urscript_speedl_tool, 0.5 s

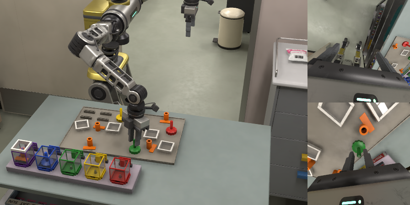R -81 1062 1308, -8 99 -7, 68 0 -74, 28. L 168 817 1828, 0 100 0, -24 0 -97, 110. Base. Camera 1123, 0 56 83, 100 0 0

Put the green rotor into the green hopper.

speedl(in_tool([-0.002, 0.000, -0.013, 0.00, 0.00, 0.00]), a=5) # right
rq_move(237) # right
speedl(in_tool([0.000, 0.000, 0.000, 0.00, 0.00, 0.00]), a=5) # left
rq_move(0) # left
set_base([0.000, 0.000, 0.000])
